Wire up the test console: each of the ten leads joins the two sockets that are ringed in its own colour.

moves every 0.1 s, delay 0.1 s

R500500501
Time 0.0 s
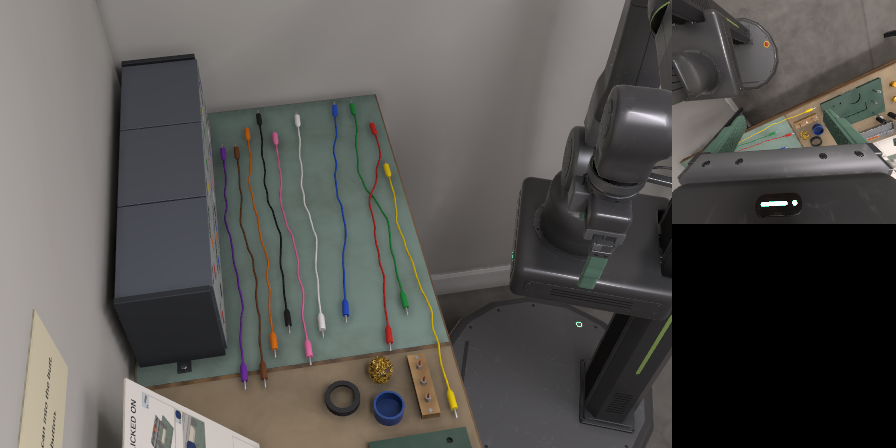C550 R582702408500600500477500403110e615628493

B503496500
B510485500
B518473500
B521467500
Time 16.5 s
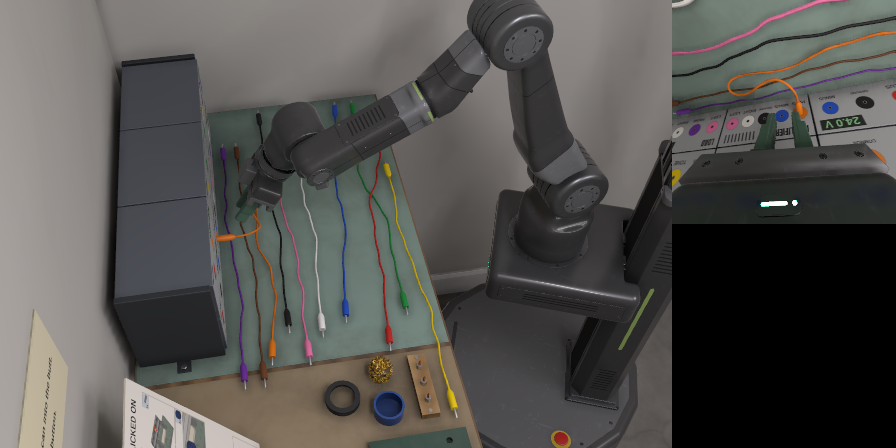C550 R452760480450587501497500400021e562665486

R501502554500528500500
R500503555500528500500
R501503555501529500500
R501503554501529500500
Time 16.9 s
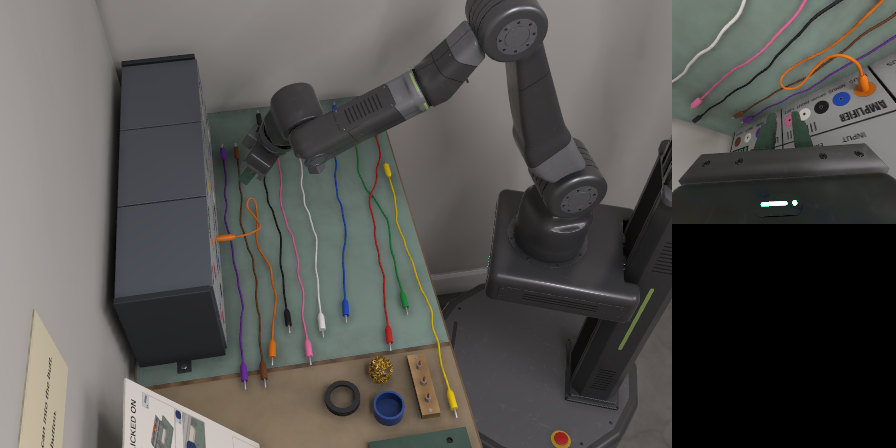C550 R453760503455587521456499410021e560665491

R501504553500528500500
R501504553500528500500
R502505554501528500500
R502507555501528500500
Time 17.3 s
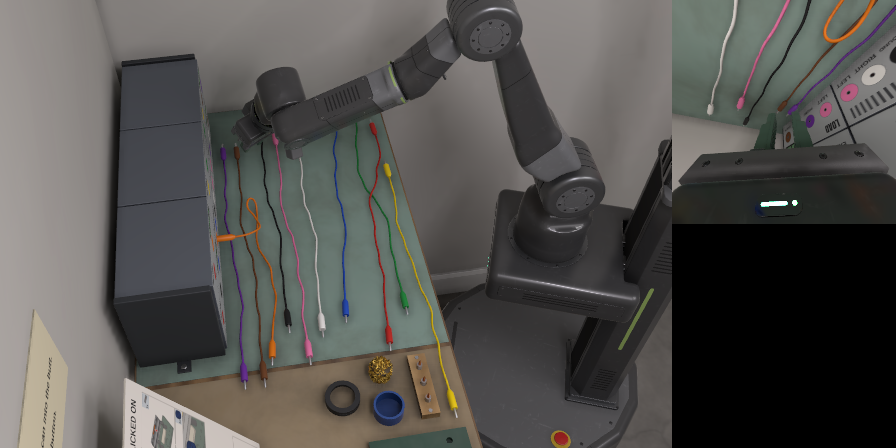C550 R453762530470587540419500441021e550670497

R502511557500527500500
R502515557500525500500
R502515547501520500500
R501512533501513500500
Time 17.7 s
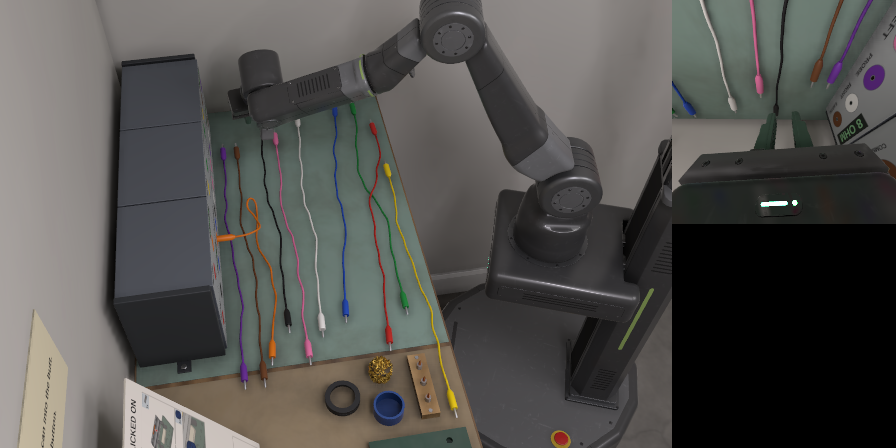C550 R453767551486587547404500472021e541676504

R501506516500506500500
R501501505
hold
hold
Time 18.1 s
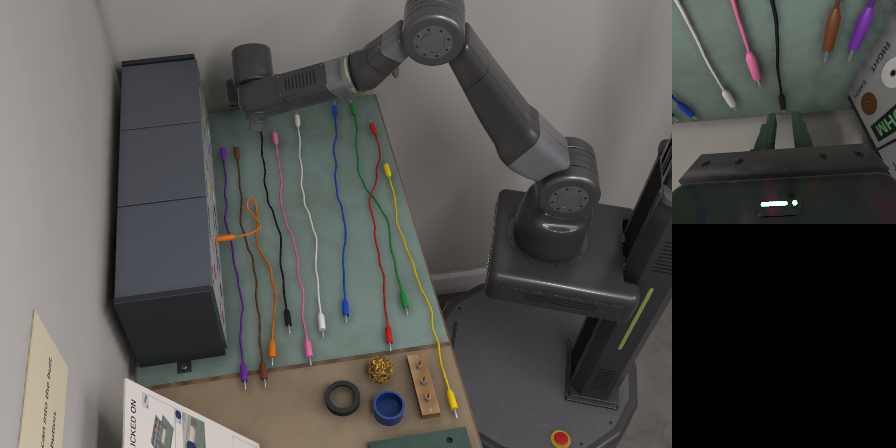C550 R453770560493587549401500485021e537680508

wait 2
R500499499
R500500499
R500500499
hold
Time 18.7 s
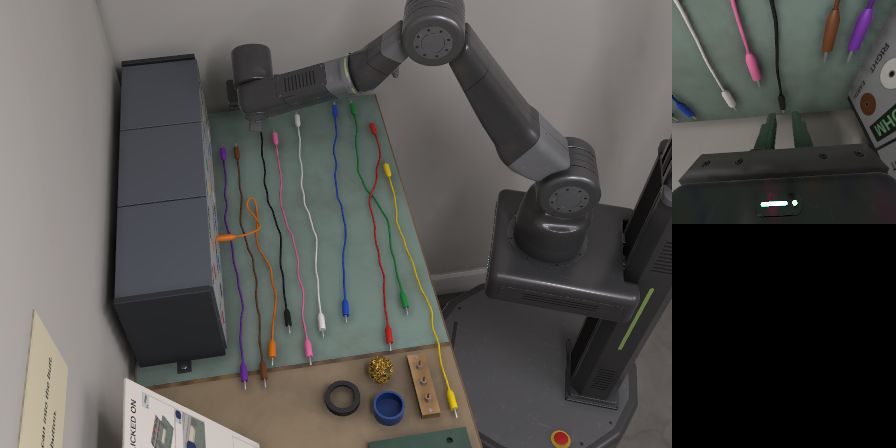C550 R453770560493587549401500484021e537680508

hold
hold
R502508503
R502517506
R502520507500501500500
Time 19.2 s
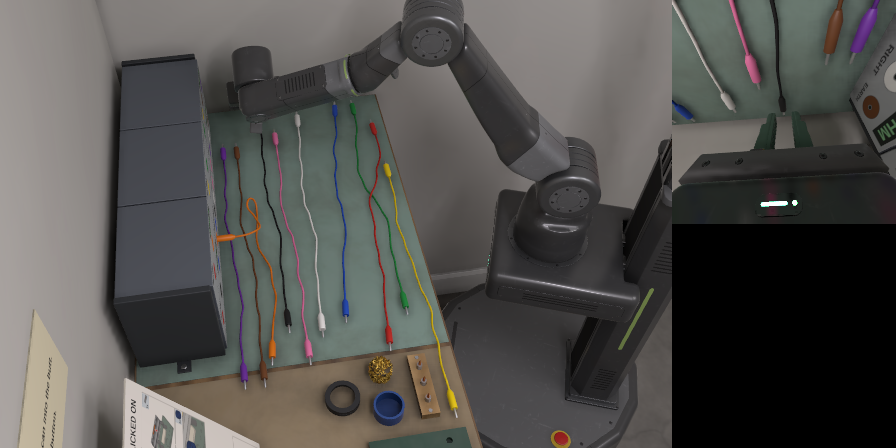C550 R453774561493587549401500484021e535682509

R501516506
R501511503
R501507500
hold
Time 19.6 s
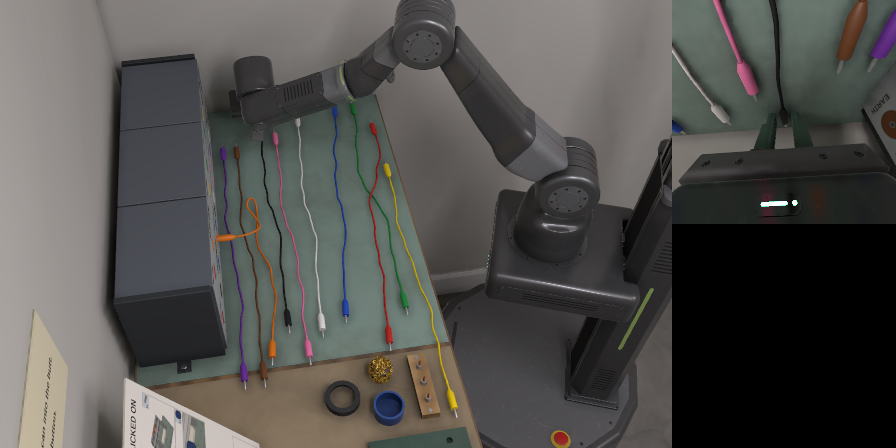C550 R453780563493587549401501485021e533684510

R501500500
R501499500500500501479
hold
hold
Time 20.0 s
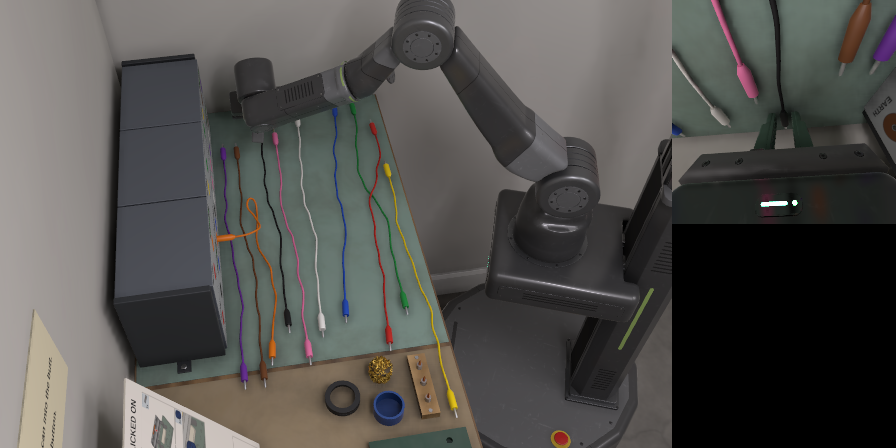C550 R453780563493587549401500485021e533684510

hold
hold
hold
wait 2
R501486495501496500500
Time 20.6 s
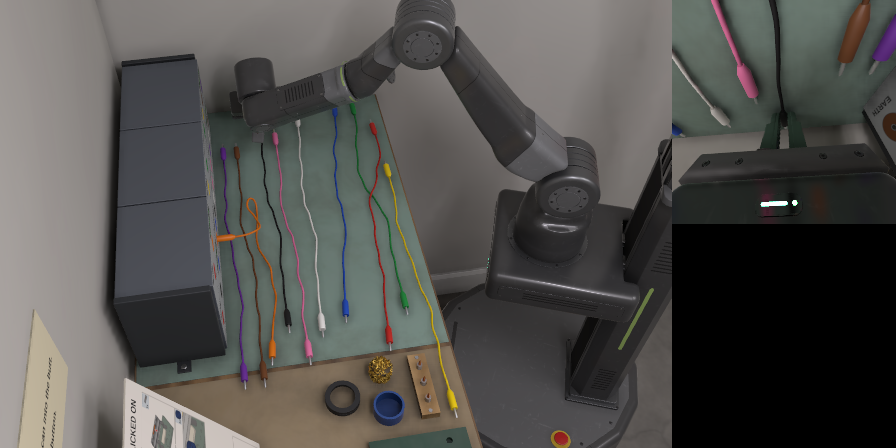C550 R453780563492587549401500485010e533684510

R502473488501492500500
R503468474500484500500
R504473462499477500500
R505481453500473500500
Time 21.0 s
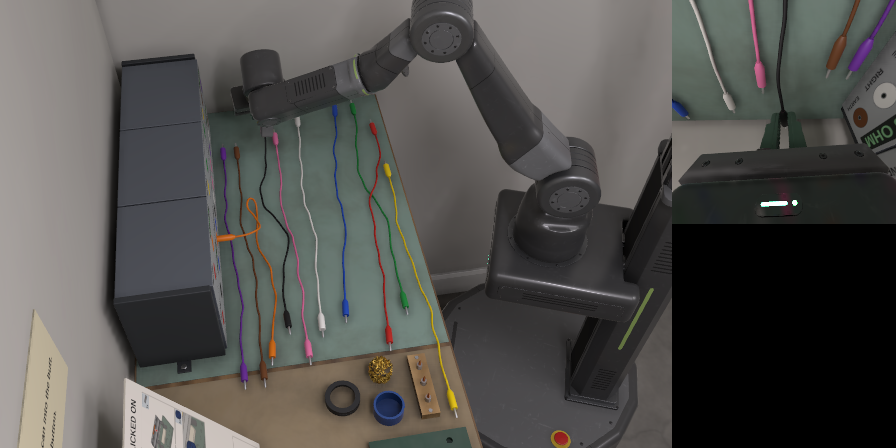C550 R454770555484587547405500468010e540678507

R506490450500471500500
R506496448500471500500
R506498448499471500500
R507499448499471500500
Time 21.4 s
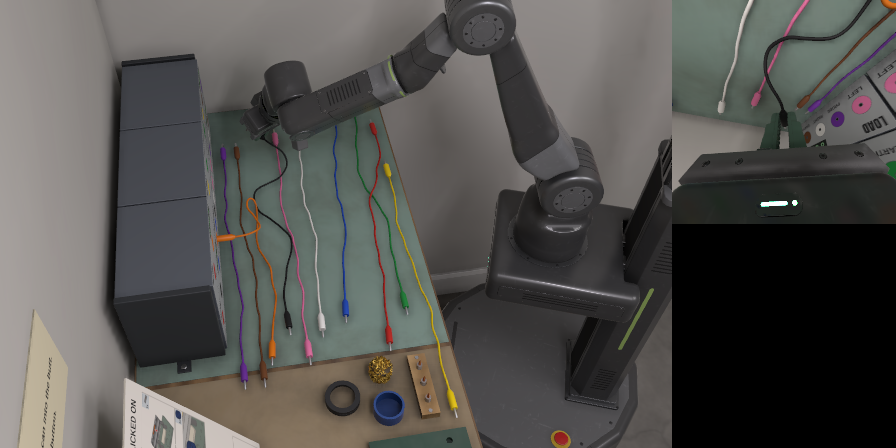C550 R456766530463586535432500427010e555667498

R507498448500471500500
R507499447500471500500
R506500447499470500500
R502500450499470499500
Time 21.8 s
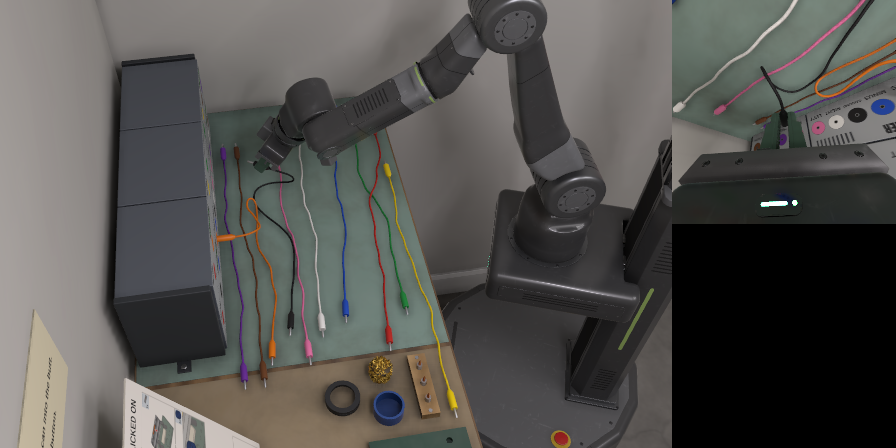C550 R459766507452586515470500405010e563664493

R497502454500472499500
R485506464499475500500
R476509476499479500500
R476510488500485500500
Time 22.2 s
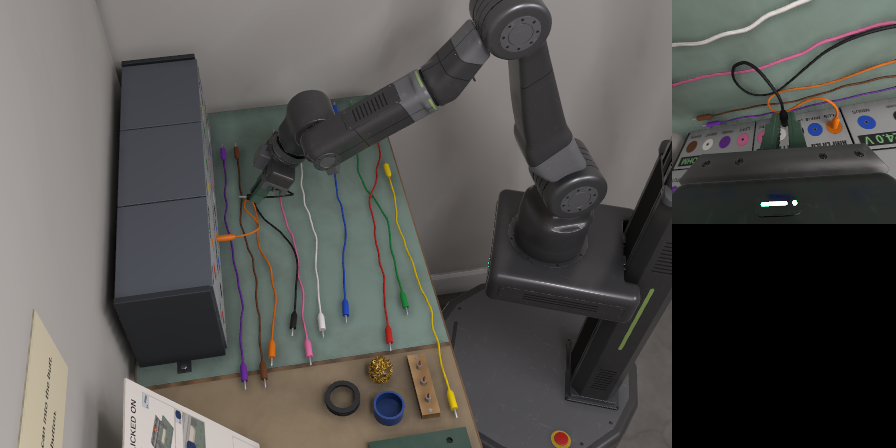C550 R455768492450587498504500400010e562664491

R482507495500490500500
R491502498
R498500500
hold
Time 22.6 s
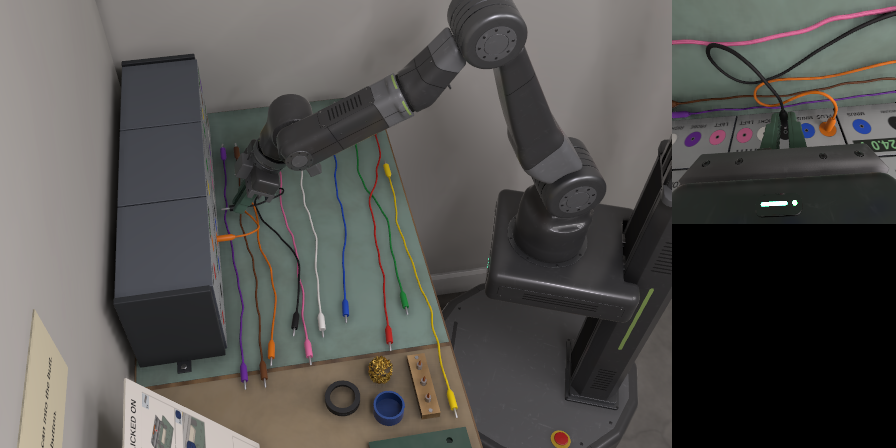C550 R448770489451587492516500401010e554668491

hold
hold
hold
R501499501
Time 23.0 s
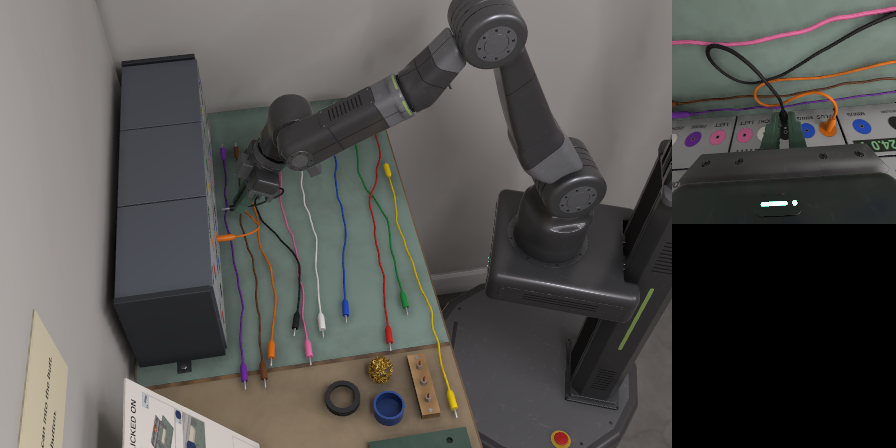C550 R448770489451587492516500401010e554668491

hold
R501499501
hold
hold
R497499500
